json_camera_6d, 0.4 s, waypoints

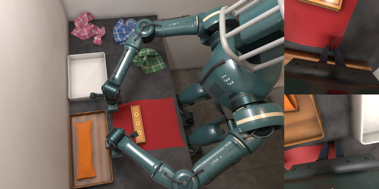R -151 70 1114, -10 42 90, -16 -90 41, 20. L -122 252 1033, -10 42 90, 15 90 -40, 20. Camera 1063, 6 -42 -91
{"right": {"position": [-0.151, 0.070, 1.114], "rotation": [-0.982, 0.104, -0.161, -0.161, -0.900, 0.405], "gripper": 0.020}, "left": {"position": [-0.122, 0.252, 1.033], "rotation": [0.983, -0.098, 0.158, 0.154, 0.902, -0.404], "gripper": 0.020}}

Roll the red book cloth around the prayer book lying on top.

{"right": {"position": [-0.150, 0.076, 1.116], "rotation": [-0.982, 0.105, -0.159, -0.162, -0.900, 0.405], "gripper": 0.011}, "left": {"position": [-0.122, 0.250, 1.038], "rotation": [0.983, -0.105, 0.152, 0.159, 0.900, -0.407], "gripper": 0.011}}
